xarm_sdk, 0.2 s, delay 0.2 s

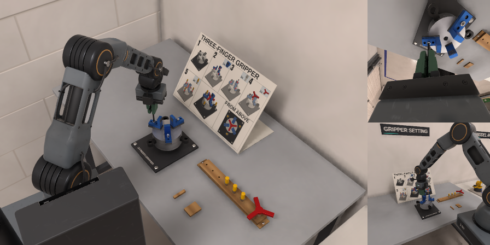R 318 -378 179, 0 0 -100, -70 -71 0, 4. Base. Camera -637 24 1162, 61 -34 -72, -49 -87 -1
arm.set_servo_cartesian([318.1, -378.0, 178.9, 179.9, 0.2, -44.6])
arm.set_gripper_position(40)
base.move(0.0, 0.0, 0.0)

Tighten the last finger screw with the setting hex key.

arm.set_servo_cartesian([306.5, -381.3, 226.8, 179.9, 0.0, -30.6])
arm.set_gripper_position(0)
